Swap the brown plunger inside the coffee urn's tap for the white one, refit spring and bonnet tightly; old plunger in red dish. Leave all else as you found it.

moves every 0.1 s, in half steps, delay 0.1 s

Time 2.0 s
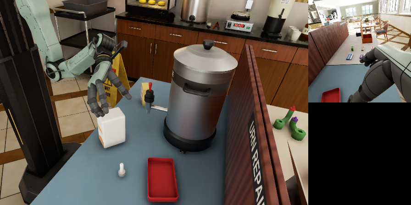C535 R472609402555572458448490415115t519487648i527625649m505626650r484626645e389621484

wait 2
Ri501500500m501500500r500488501
Ri502500500m502500500r500451492
Ri503500500m502500500r502430465
Rm502500500r503442438
Rr503474446
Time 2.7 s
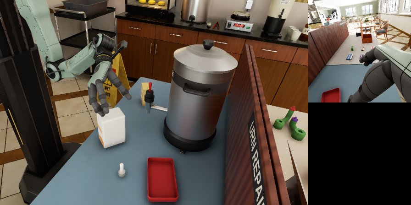C535 R472609402555572458448490415115t519487648i529625649m507626650r483575635e389621484

Rr501495471
Rr500500491
Ri500499500
R502500508496492502500t500504501i500494501m500496500
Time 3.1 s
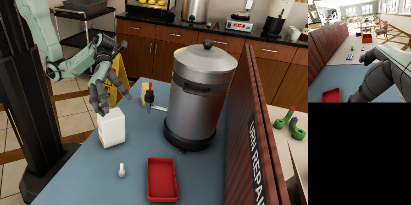C535 R472609402555572458448490415115t519487647i530625649m508626650r486548581e389621484

R505500518490478507500t500507501i500491501m500493500
R506500526485470510500t500510501i500489500m500490500
R505500527484468508500t500510500i500490500m500490500
R506500526484468508500t500510500i500490500m500489500
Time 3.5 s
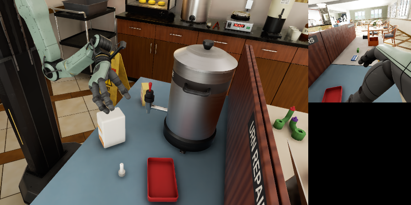C535 R473609405557572461461482410103t520494649i530615650m508619650r486549580e384622487

R508500525485470510500t500510500i500490500m500489500
R508502525485470510500t500510500i500489500m500489500
R506502526487468509500t500511500i500496500m500489500
R506500526486468507500t500504500i500496500m500495500
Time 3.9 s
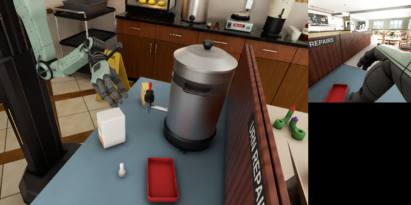C535 R475609411560573466485469406077t520507649i530601650m508604650r486549580e375623491

R507500528484468508500t500503500i500497500m500496500
R507500528485468510500t500499500i501500500m500499500
R508500525487468509500t500511499i500496499m500494499r500500499
R508502525487468509500t500501500i500499500m500499500r500500501
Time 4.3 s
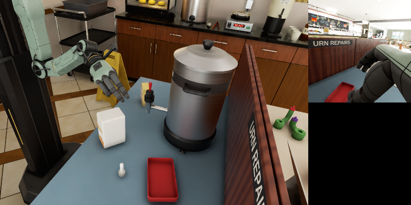C535 R477609417562574473510458410066t520513649i530598650m508598650r486549580e368623494

R508500525487468509500t500503500i500498500m500498500r500500501
R506500526484468508500t500498500i500501500m500502500
R506500526484470508500t500499500m500501500
R509500527487470509500
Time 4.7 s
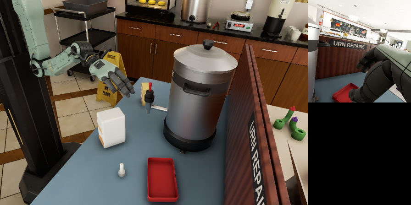C535 R479610423562576480535450421060t520517649i531596650m508596650r486549580e365623497

R508500525487468509500
R508502525485468510500
R508502525485468510500
R509500527487468509500
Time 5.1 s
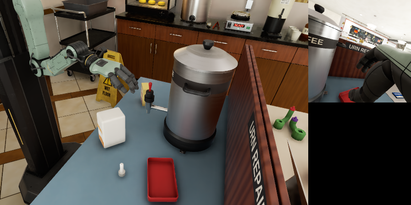C535 R481610429560578486556446437062t520516649i531597650m508596650r486549580e365623497

R509498527487468509500
R509500527485468510500
R508502525485468510500
R508500525485468510500
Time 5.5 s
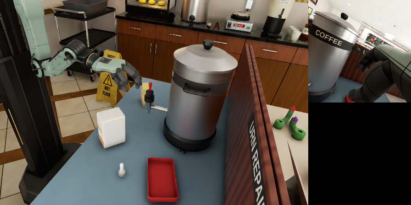C535 R483610436557581491573444460062t520516649i531597650m508596650r486549580e367623495

R509500527485468510500
R509500527488470511500
R511498526488470511500
R507500519490476507500
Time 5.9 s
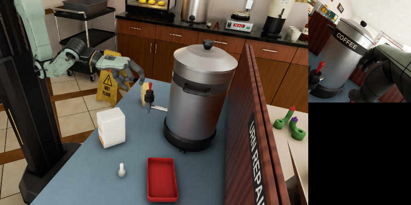C535 R484610442552585494584447485062t520516649i531597650m508596650r486549580e372623491

hold
hold
hold
R501500502501502502500
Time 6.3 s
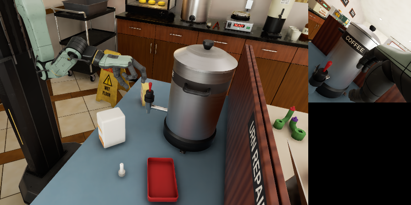C535 R485610444550586496586450497062t520516649i531597650m508596650r486549580e375623489

R505506509506512504500
R508512516513524504500
R509514522515530504500
R507514523515530504500
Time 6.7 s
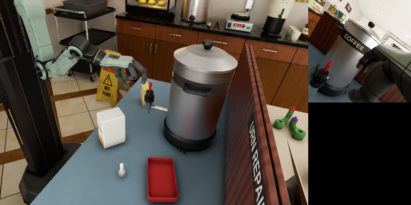C535 R486612446548588496587452486062t520516649i531597650m508596650r486549580e374623490

R506514521513530504500
R508514521513530504500
R510514520515530504500
R510514520515530504500
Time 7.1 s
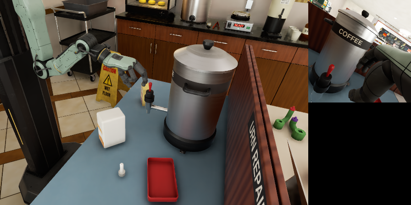C535 R488615451544590495582458461062t520516649i531597650m508596650r486549580e371623493

R508514521513530504500
R508514521514530506500
R508514521516530505500
R510514520515530504500
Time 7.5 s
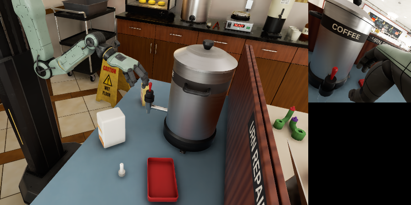C535 R489618455540592496571466438062t520516649i531597650m508596650r486549580e373623493

R510514520515530504500
R508514521514530506500
R507512519514528506500
R506512517513526504500
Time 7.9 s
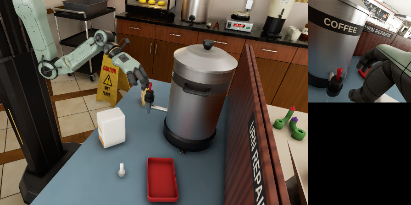C535 R491621460536593497555476420062t520516649i531597650m508596650r486549580e379623493

R505508511508516503500
hold
hold
hold
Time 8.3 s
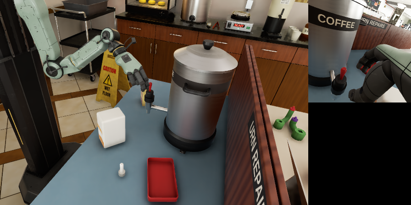C535 R492623462534594499545483412062t520516649i531597650m508596650r486549580e383622493

R519506506503506510500
R539516514504514521500
R550522519505518527500
R547524519503520528500t500502500i500498500m500499500
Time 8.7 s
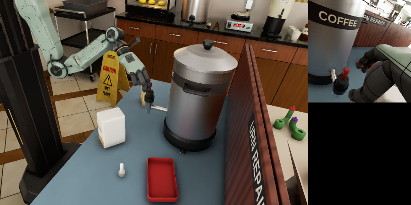C535 R496625463527596499541487410062t520516649i531597650m508596650r486549580e391621493

R536526513504518525500t500504500r500500499
R522530509505516522500t501515499i500493500m500493499r500500497
R513532504503514519500t500501500i500498500m500498500r500500499
R507530501502512517500r500500501
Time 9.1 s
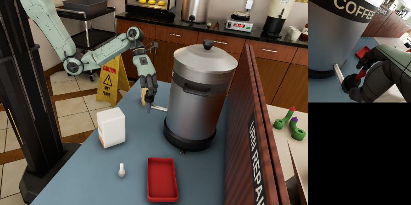C535 R503631467508600500529497404054t520521649i530594650m508594649r486549579e409615494

R503518501
R500504500499502503500
R498498501500500500500
Rt500502500i500499500m500499500
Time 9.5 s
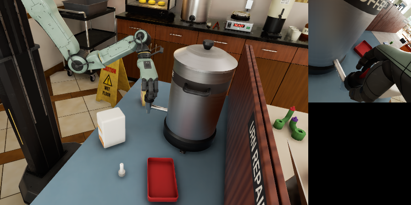C535 R504636467500600500524500403055t520519649i531593650m508594650r486549580e413613495

R500500500t500505500i500495500m500495500
R502502499t500509500i500492500m500492500
Rt500511500i500490500m500490500
Rt500511500i500489500m500489500
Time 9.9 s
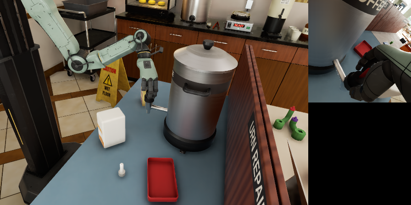C535 R504636467500600500524500403046t520523649i531589650m508589650r486549580e414613494

Rt500510500i500490500m500490500
Rt500508498i500498499m500498499r500500499
Rt502523493i498491497m500492496r500500496
Rt504537485i497484494m499485492
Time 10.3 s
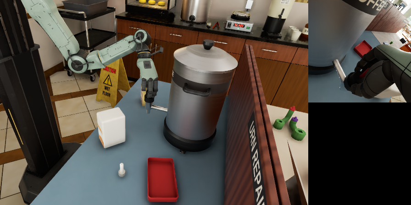C535 R504636467500600500524500403032t520530649i531581650m508581650r486549580e414613494

Rt504537485i498483494r500500496
Rt505539485i498479494m499481493r500500497
Rr500500497
Rm500481493r500501497
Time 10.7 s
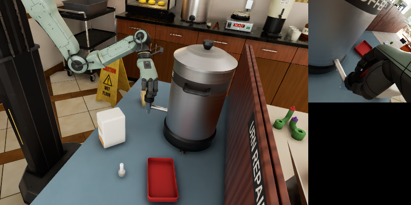C535 R504636467500600500524500403029t519533648i531581649m507581649r486549575e413613495

Rr500501497
hold
R500498500500498500500t505539484r500501497
R500498500500488500500
